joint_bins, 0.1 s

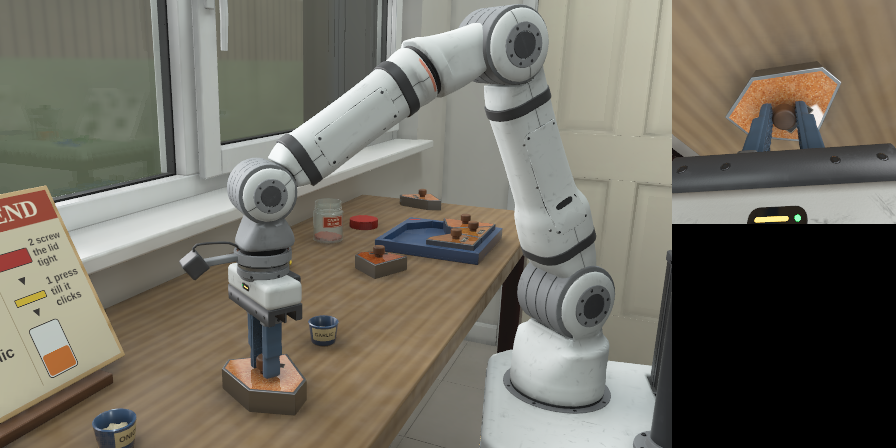R joints -38 18 106 0 57 -11, 443 302 44, 0 0 -100, 76 -66 0, 23. Torso joints 358. Base. Camera 166 983 415, 25 -93 -25, -96 -26 1

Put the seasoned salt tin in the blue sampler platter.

128 128 127 128 129 128 27 128 128 128 128
